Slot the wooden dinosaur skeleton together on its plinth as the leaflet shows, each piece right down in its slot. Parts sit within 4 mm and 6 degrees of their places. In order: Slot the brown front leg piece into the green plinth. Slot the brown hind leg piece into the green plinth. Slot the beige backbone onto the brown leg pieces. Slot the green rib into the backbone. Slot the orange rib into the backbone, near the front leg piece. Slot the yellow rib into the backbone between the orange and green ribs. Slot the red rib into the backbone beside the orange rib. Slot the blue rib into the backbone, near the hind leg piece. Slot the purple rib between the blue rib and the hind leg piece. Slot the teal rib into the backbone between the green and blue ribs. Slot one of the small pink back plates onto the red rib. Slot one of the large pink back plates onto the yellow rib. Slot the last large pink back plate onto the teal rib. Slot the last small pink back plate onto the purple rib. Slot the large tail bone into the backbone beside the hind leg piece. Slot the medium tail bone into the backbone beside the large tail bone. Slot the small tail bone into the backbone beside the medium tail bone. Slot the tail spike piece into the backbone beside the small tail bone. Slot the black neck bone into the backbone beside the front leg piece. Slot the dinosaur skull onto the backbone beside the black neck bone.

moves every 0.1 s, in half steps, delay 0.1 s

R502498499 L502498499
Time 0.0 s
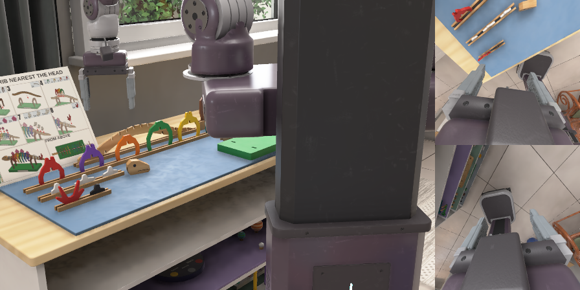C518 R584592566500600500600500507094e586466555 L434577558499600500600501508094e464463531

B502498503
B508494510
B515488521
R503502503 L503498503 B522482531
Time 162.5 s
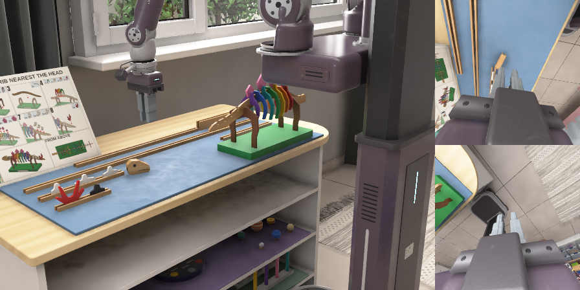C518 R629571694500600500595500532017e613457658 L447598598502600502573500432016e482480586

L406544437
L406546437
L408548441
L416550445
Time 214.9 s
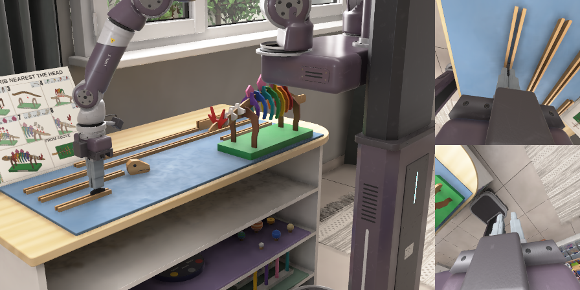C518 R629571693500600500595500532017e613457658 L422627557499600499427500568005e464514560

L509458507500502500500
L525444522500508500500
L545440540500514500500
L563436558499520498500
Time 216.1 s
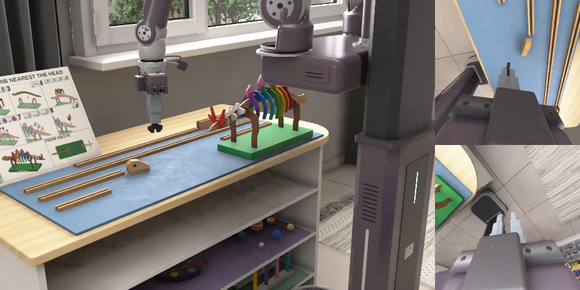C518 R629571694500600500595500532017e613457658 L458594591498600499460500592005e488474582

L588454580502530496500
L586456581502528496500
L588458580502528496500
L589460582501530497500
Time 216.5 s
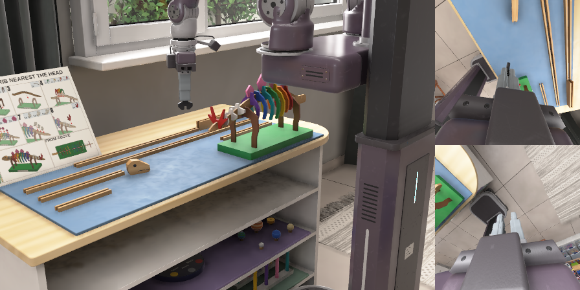C518 R629571694500600500595500532017e613457658 L477583609498600499481500598005e504465590

L588460585501530497500
L588462585501530495500
L590466584501530495500
L590470584502530496500
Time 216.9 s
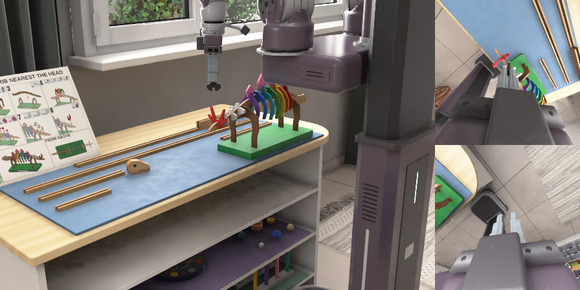C518 R629571694500600500595500532017e613457658 L496575627498600499503501600005e518460596

L591472585502530496500
L592474587501530497500
L591480585501530497500
L592486587502530496500
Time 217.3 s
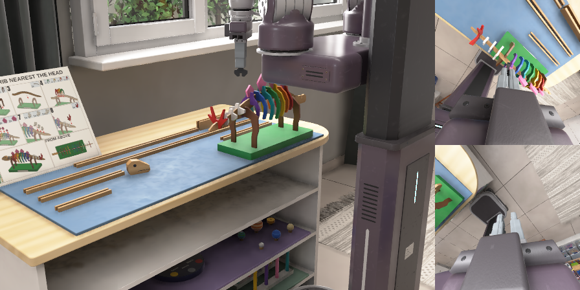C518 R629571694500600500595500532017e613457658 L516568646498600499526501597005e528459603

L592490587502532496500
L594498586501532497500
L593510584501530497500
L590526584502530496500
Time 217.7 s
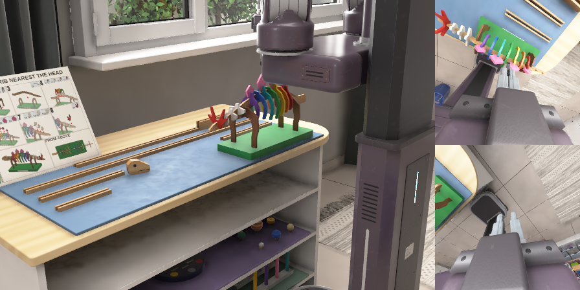C518 R629571694500600500595500532017e613457658 L537566665499600499547501588005e538464613

L585542580502528496500
L570564566502524499500
L552578548502518499500
L533576527503510498500
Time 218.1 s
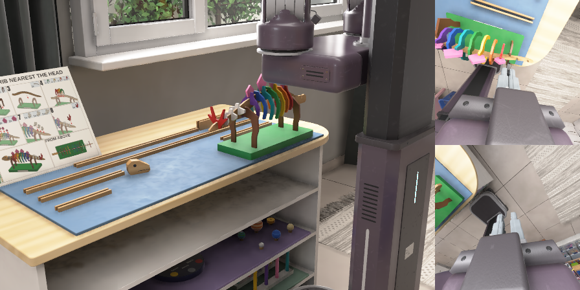C518 R629571694500600500595500532017e613457658 L554576682499600498564502577005e547479627

L516564511503506498500
L507546503
L503530501
L500514500
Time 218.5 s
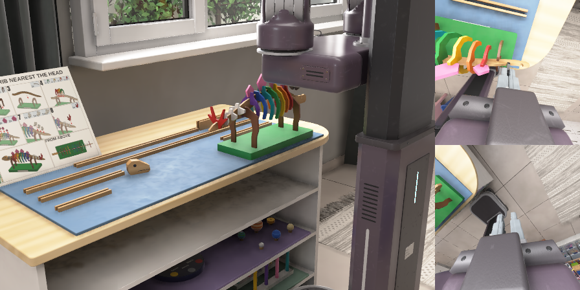C518 R629571694500600500595500532017e612457658 L559590687500600499568501573005e550490633

hold
hold
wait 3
L500500496
hold
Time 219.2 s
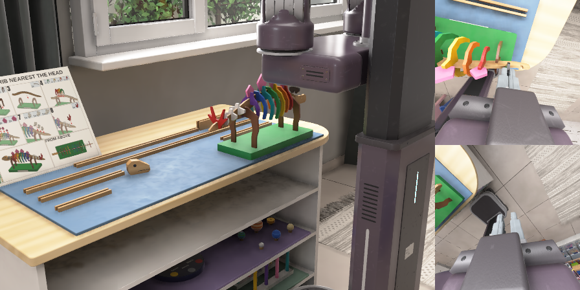C518 R629571694500600500595500532017e613457658 L559592687500600500569500573005e550491634

L498498497
hold
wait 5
L500502500503500501500
L500504500
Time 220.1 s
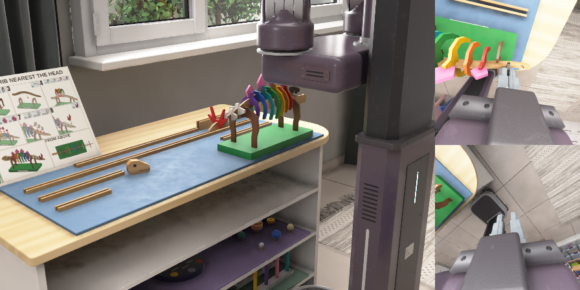C518 R629571694500600500595500532017e613457658 L559592687500600500569500573005e550491633

L499506498503500501500
L499506498
L499506498
L499508498
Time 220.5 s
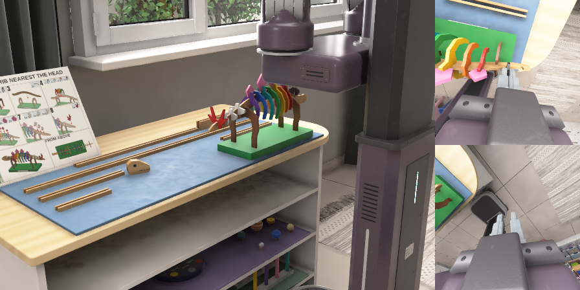C518 R629571694500600500595500532017e613457658 L559593687499600501569499573005e550492634

L499508498
L499506498
L499506498
L501508497
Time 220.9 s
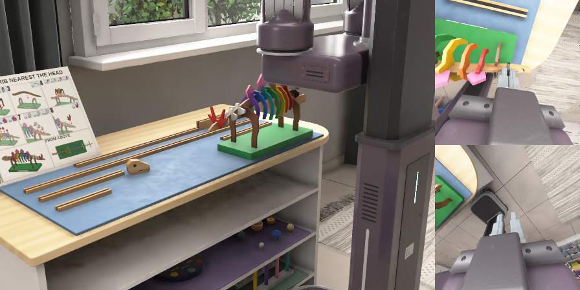C518 R629571694500600500595500532017e613457658 L559595687499600501569500573005e550493634

L501508497
L499508498
L499508498
L499504498
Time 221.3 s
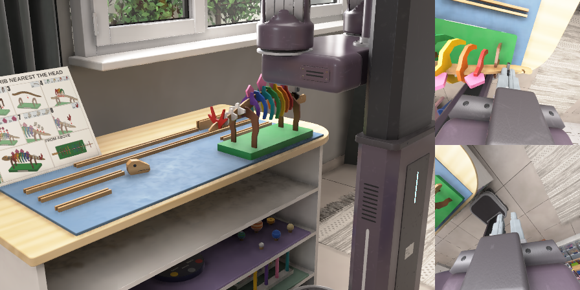C518 R629571694500600500595500532017e613457658 L559597687499600501569500573005e550495635

hold
hold
L499500498500500500515
L499500498500500500507
hold
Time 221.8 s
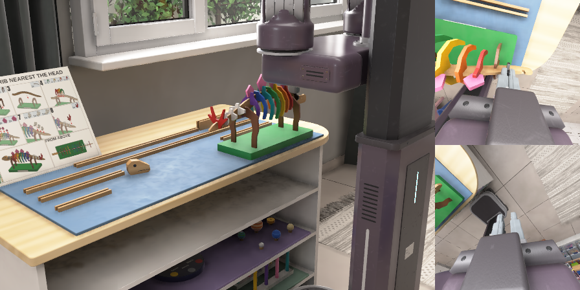C518 R629571694500600500595500532017e613457658 L559598687499600501569499573005e550495635

hold
hold
hold
L498488497
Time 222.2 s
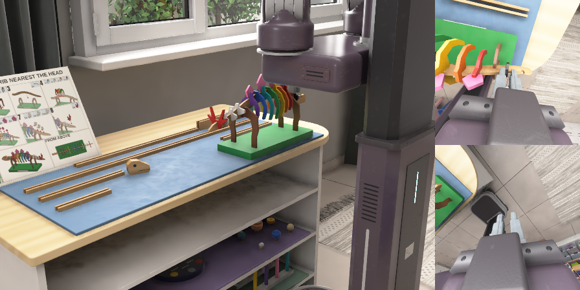C518 R629571694500600500595500532017e613457658 L559598687499600501569500573012e550495635

L498466497
L490440492500504500500
L475418478500512500500
L451414462500522500500
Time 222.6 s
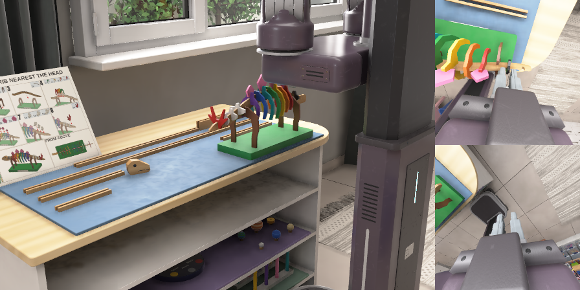C518 R629571694500600500595500532017e613457658 L558591686499600501569499572012e549490633

L428426445500532500500
L413446433497540499500
L405466427497544499500
L401480424498546501500
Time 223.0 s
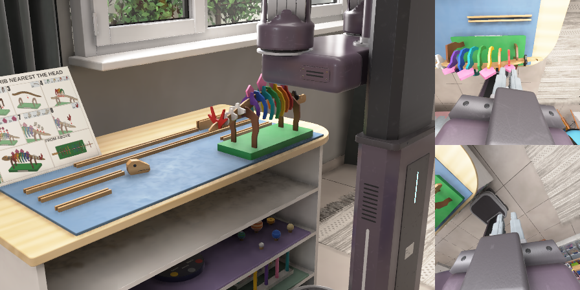C518 R629571694500600500595500532017e613457658 L544575675500600502584499554012e541473622

L400492422497548502500
L400500422497548502500
L400508422498546501500
L399514421498546501500
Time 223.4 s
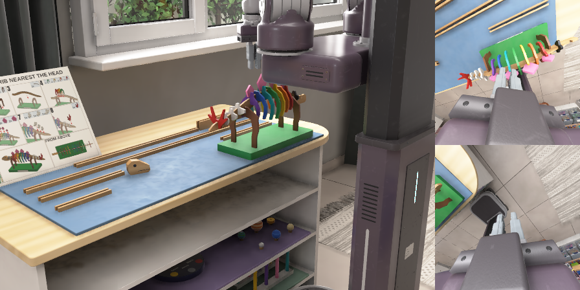C518 R629571694500600500595500532017e613457658 L522573659501600502598499521012e529465612

L401520420498548501500
L403524423499546503500
L401526424499546503500
L401530424498546504500
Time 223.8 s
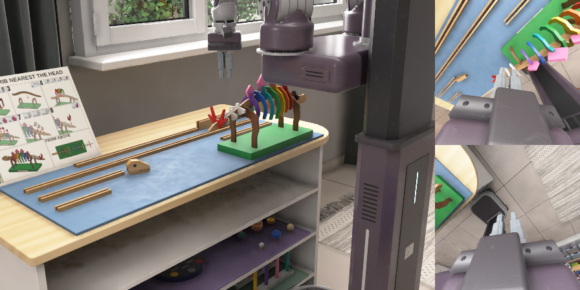C518 R629571694500600500595500532017e613457658 L500578643501600501599499486012e517464605

L404536425498544504500
L405538427499544503500
L405542427499544503500
L406548426499544503500
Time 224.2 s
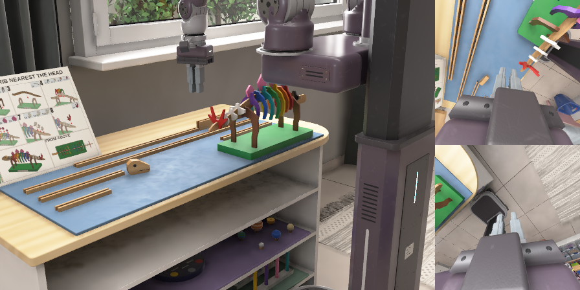C518 R629571694500600500595500532017e613457658 L479585627501600501589500453012e503469600

L408552429499544503500
L411556430499542503500
L413562433499540503500
L421568438500536504500
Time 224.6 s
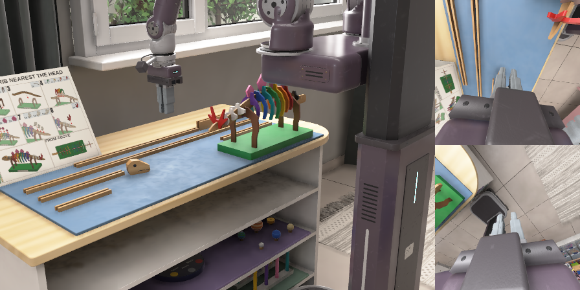C518 R629571694500600500595500532017e613457658 L459596612501600500569500427012e488479594

L429572444500532504500
L446570457499526503500
L466564471499516503500
L484550484499508503500
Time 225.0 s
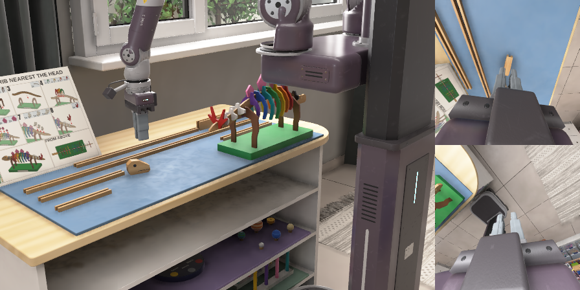C518 R629571694500600500595500532017e613457658 L443612600501600500549500413012e475494588

L493534492499504503500
L498518497
L502506499
hold
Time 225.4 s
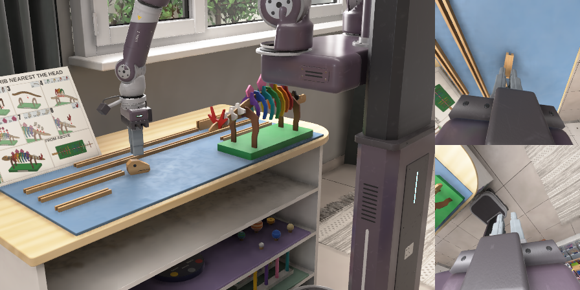C518 R629571694500600500595500532017e613457658 L441620598500600500545500411012e472502587

hold
hold
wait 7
L502500499500500500520
hold
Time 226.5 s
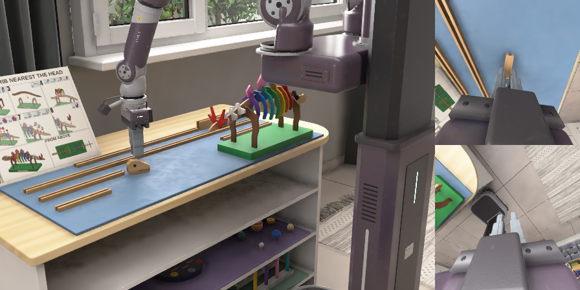C518 R629571694500600500595500532017e613457658 L441620599500600500546500411012e472502587

L502498499
hold
L502506499
L502520499501500502500
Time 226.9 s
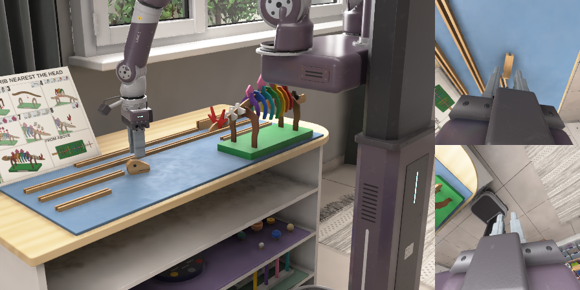C518 R629571694500600500595500532017e613457658 L441621599500600500546500411032e472502587

L502528499
L500528500
L502524499
L501516497
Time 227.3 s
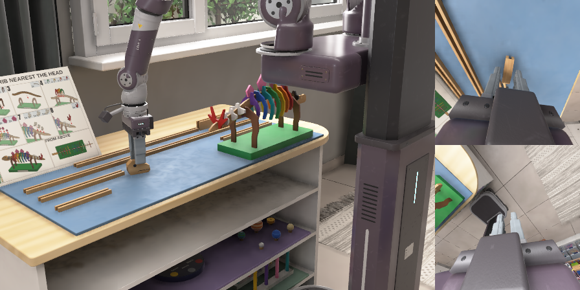C518 R629571694500600500595500532017e613457658 L441626599499600500546500411032e471507588

L501508497
L502502499
hold
hold
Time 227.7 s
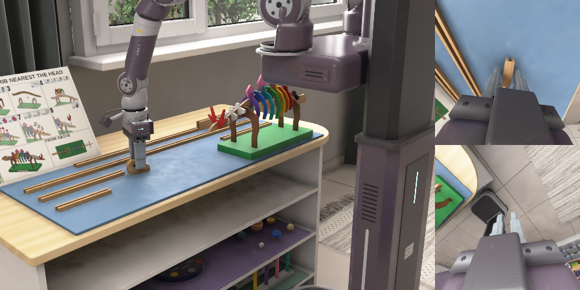C518 R629571694500600500595500532017e613457658 L441629598499600500546501411032e471509588

hold
L502498499500500500468
hold
hold
hold
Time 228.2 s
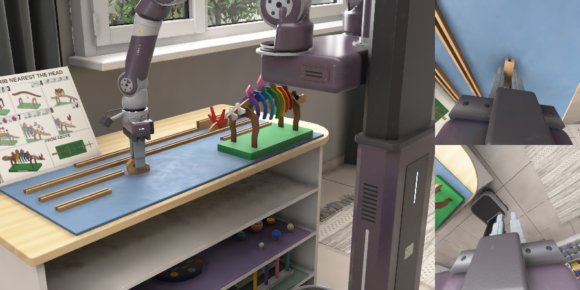C518 R629571694500600500595500532017e613457658 L441629599499600500546501411017e471509588

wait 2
L502476499
L504450502
L520426514500498500500
L541412529500496500500
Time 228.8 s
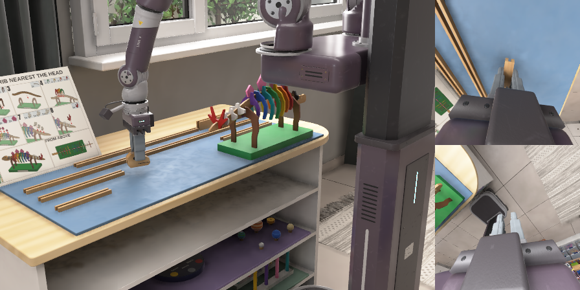C518 R629571694500600500595500532017e613457658 L442622599499600500546501411017e472505588

L562412545499496498500
L575420555501494497500
L582430563501494497500
L586436565501494497500
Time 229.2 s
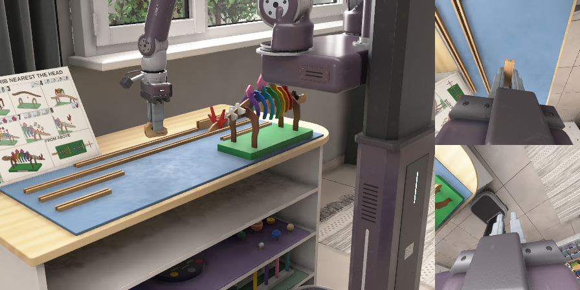C518 R629571694500600500595500532017e613457658 L456603610498600501550502413017e483486593

L588440566500494496500
L591444567500492496500
L595450569501492497500
L593454570501494497500
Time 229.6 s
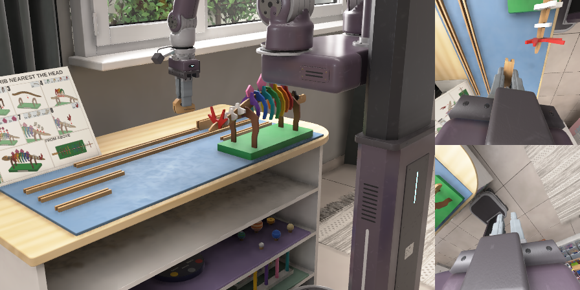C518 R629571694500600500595500532017e613457658 L475591625498600500554501416017e498474601

L594456572501494497500
L596460571501492497500
L597462572501492497500
L597464572501494497500
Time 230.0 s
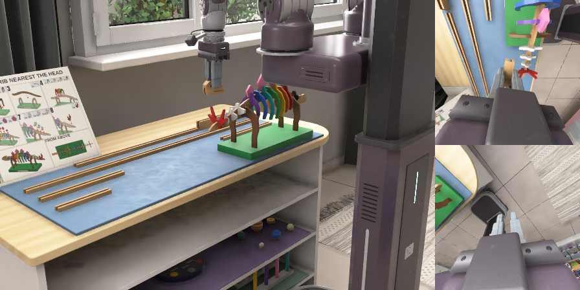C518 R629571694500600500595500532017e613457658 L496582641498600500559501419017e514467606

L597470572501494497500
L598474574501492497500
L599476576501492497500
L599480576501492497500
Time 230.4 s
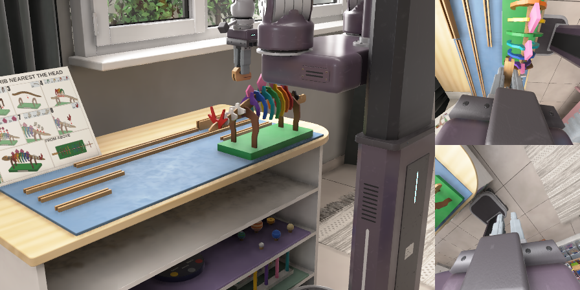C518 R629571694500600500595500532017e613457658 L518575657498600499563501423017e526466612

L599486576501492497500
L599490576502492496500
L599498576503492498500
L601506575502494499500
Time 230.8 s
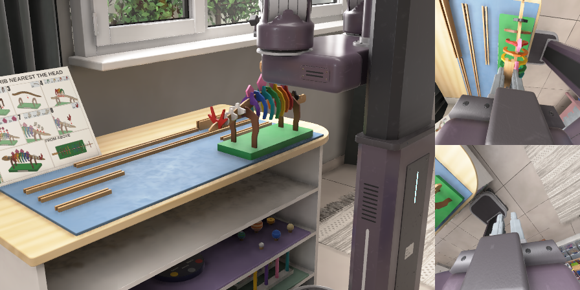C518 R629571694500600500595500532017e613457658 L540572674499600499568500427017e538470620

L598520574502494499500
L594536572502492499500
L580558559
L562572545503496498500
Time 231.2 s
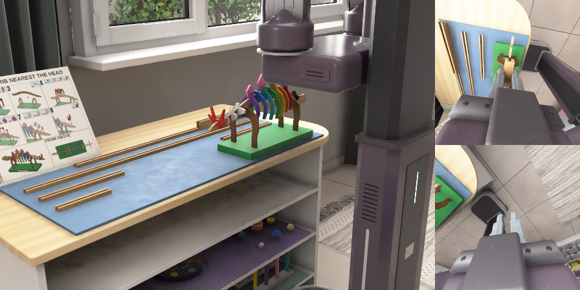C518 R629571694500600500595500532017e613457658 L561578690499600499572500430017e549483631

L537572527
L516564511503498498500
L504546502
L502530499
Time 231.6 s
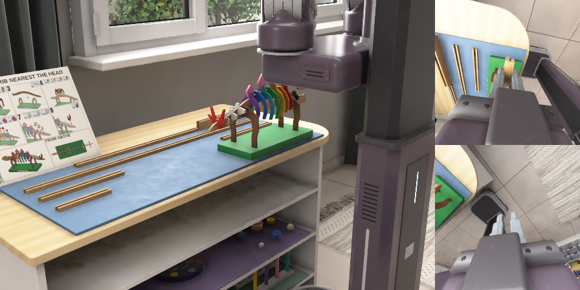C518 R629571694500600500595500532017e612457658 L568593696499600499573500432017e554499637

hold
L499502498
hold
hold
hold
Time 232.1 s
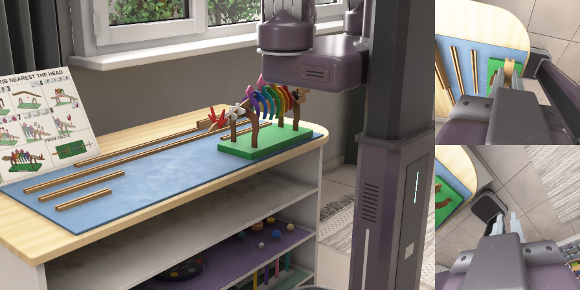C518 R629571694500600500595500532017e613457658 L568596696500600500573500432017e554502638

hold
hold
L498498497
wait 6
L501500497504500502500
